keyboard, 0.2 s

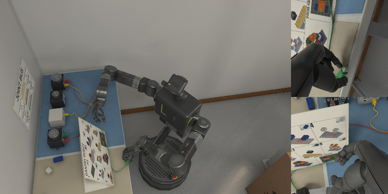R -252 1402 861, 38 76 -53, -77 58 28, 31, tips 15 24 124, 24 70 125, 6 70 125, -10 40 66, -21 39 60. L -72 1634 682, -10 86 -49, 96 -3 -26, 11, tips 15 -29 125, 15 -66 126, 6 -43 74, -10 -40 66, -21 -39 60. Base. Camera 1652, 3 79 61, 100 -3 0

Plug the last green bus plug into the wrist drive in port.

R> x1 L> a1 x8 thumb 0 -2 0 index 0 3 0
